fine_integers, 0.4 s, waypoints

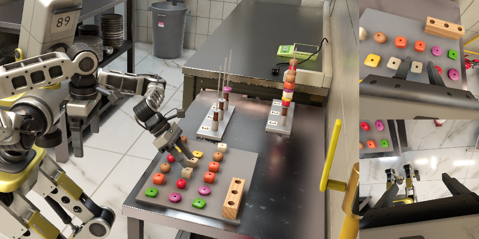R 279 -292 276, 0 0 -100, 0 -100 0, 110. L 507 -18 75, 69 -13 -71, -18 -98 0, 42. Base. Camera 603 -1158 812, -10 88 -46, 99 14 5
27898,-29197,27637,31412,-4,2,11000,50689,-1849,7467,28320,-2548,11676,4236,0,0,0

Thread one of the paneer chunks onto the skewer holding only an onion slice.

27923,-29163,27639,31417,-4,1,11000,50812,-1806,2980,28286,-2543,11688,4235,0,-1,3
